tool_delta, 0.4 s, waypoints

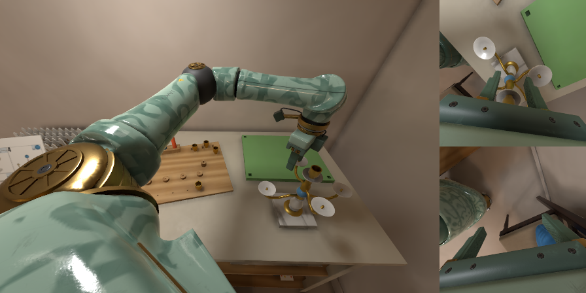R 441 619 -236, 0 100 0, 97 0 -25, 110. L 231 357 340, -1 100 0, 72 1 69, 46. Base. Head 50 41. Camera 1390, 0 66 75, 100 0 0

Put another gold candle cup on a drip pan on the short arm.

R500500500 L637488543500500468500 B500500500
